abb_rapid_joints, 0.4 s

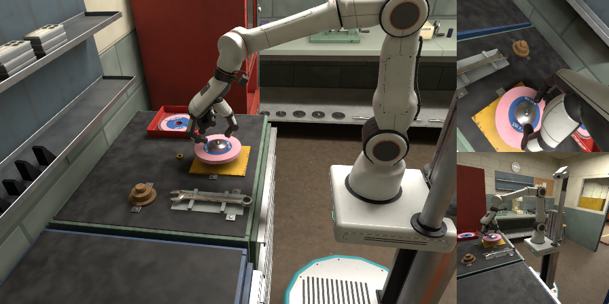R joints 6 -1 111 0 57 -47, 556 8 79, -20 -5 -98, 93 32 -20, 33, tips 20 29 164, 23 103 160, 9 64 90, -15 61 80, -32 60 73. Torso joints 578. Base. Camera 339 896 667, 16 -80 -57, -98 -16 -5
MoveAbsJ [5.7,-1.4,110.6,-0.4,56.9,-47.0], vmax, fine, tool0;
g_MoveTo 33.0;
Set_thumb [20.4,29.1,164.2];
Set_index [22.6,103.3,159.7];
Set_middle [8.8,63.7,90.0];
Set_ring [-14.6,60.8,80.0];
Set_little [-31.5,59.7,72.9];
Set_torso [578.0];
Set_base [0.0,0.0,0.0];

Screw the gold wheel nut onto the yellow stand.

MoveAbsJ [5.6,-2.0,108.5,-2.0,60.1,-46.9], vmax, fine, tool0;
g_MoveTo 35.1;
Set_thumb [19.9,27.4,163.5];
Set_index [21.2,105.5,164.2];
Set_middle [8.8,61.5,104.8];
Set_ring [-14.6,57.3,91.1];
Set_little [-30.0,55.3,82.7];
Set_base [0.1,0.0,0.0];
